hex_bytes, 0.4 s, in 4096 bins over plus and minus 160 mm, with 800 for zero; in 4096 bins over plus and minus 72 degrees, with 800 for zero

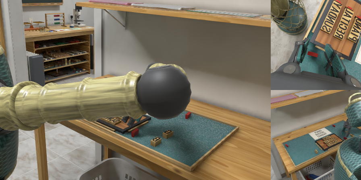R 7 517 1100, -37 91 20, 50 1 86, 50. Camera 601, 1 34 94, 100 -4 0

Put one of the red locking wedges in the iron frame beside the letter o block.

7547F391E8008008008D9
